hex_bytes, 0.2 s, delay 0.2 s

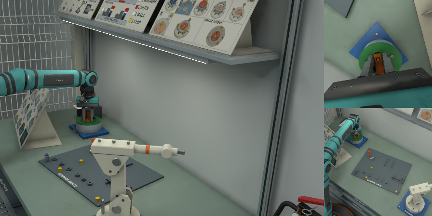R -360 716 1837, 0 100 0, -100 0 -9, 27. Base. Camera 797, 1 33 94, 100 -4 0

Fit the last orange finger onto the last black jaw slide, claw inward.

81C802760800800800BCB800800800
